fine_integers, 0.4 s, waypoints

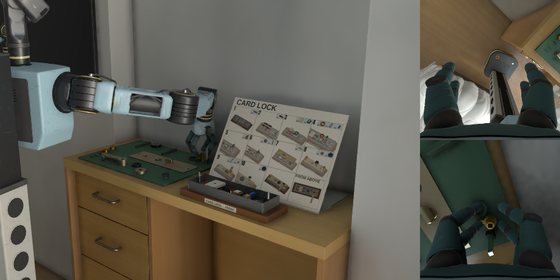R 569 -330 42, 14 20 -97, 82 -58 0, 26, tips 19 -21 131, 19 21 131, -19 22 131, -19 -21 131. L 299 301 256, 0 0 -100, 39 -92 0, 112, tips 19 66 131, 19 -66 131, -19 -66 131, -19 66 131. Base. Camera -1067 -1218 613, 85 44 -27, 46 -89 0
56876,-32953,4185,-26734,-13869,-3275,2640,1859,-2137,13133,1857,2123,13124,-1857,2177,13144,-1857,-2131,13121,29880,30113,25648,-30790,-6215,-29,11170,1857,6609,13105,1857,-6607,13105,-1857,-6607,13105,-1857,6612,13102,0,0,0

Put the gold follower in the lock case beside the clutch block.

56913,-32985,4158,-26736,-13867,-3282,1350,1860,-1345,13138,1857,1452,13126,-1857,1371,13147,-1857,-1461,13123,29923,30088,25728,-30809,-6045,93,11170,1857,6610,13104,1857,-6607,13105,-1857,-6607,13105,-1857,6613,13102,16,23,3
